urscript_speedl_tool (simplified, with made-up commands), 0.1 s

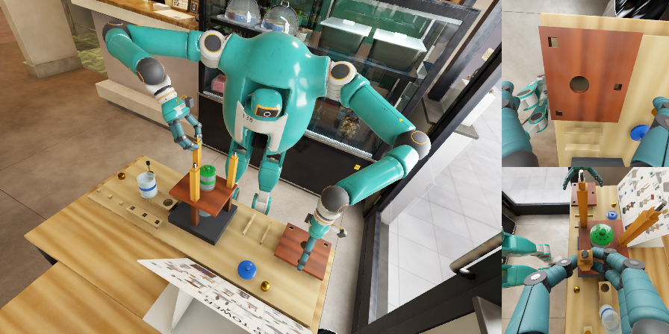R -104 459 592, 57 77 -28, -41 -2 -91, 14, tips 0 -16 145, 12 15 146, -12 15 147. L 299 680 407, 0 100 0, -43 0 -90, 126, tips 0 100 127, 12 -100 131, -12 -98 131. Base. Camera 751, 10 67 74, 99 -15 0

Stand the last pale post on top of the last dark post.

right: speedl(in_tool([-0.014, -0.003, 0.015, 0.00, 0.00, 0.00]), a=5)
right: rq_move(255)
right: set_thumb([0.000, 0.000, 0.000])
right: set_index([0.000, 0.000, 0.000])
right: set_middle([0.000, 0.000, 0.000])
left: speedl(in_tool([0.000, 0.000, 0.000, 0.00, 0.00, 0.00]), a=5)
left: rq_move(0)
left: set_thumb([0.000, 0.000, 0.000])
left: set_index([0.000, 0.000, 0.000])
left: set_middle([0.000, 0.000, 0.000])
set_base([0.000, 0.000, 0.00])
